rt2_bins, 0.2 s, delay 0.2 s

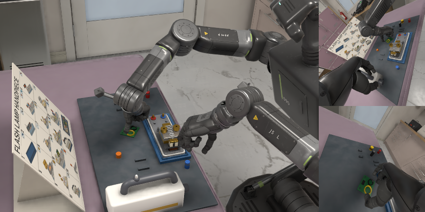R 623 -207 36, 8 -5 -100, -59 -81 0, 41, tips 15 8 117, 15 85 118, 6 44 75, -10 40 66, -21 39 59. L 523 109 180, 0 1 -100, -76 65 1, 25, tips 15 -27 124, 24 -67 125, 6 -67 125, -10 -40 66, -22 -39 59. Camera 922 867 950, -28 -75 -60, -94 33 3

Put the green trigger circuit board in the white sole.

0 128 128 128 129 128 127 145 128 128 128 128 128 128 128 128 128 128 128 128 128 128 128 128 128 128 128 128 128 189 128 128 128 128 128 128 128 128 128 128 128 128 128 128 128
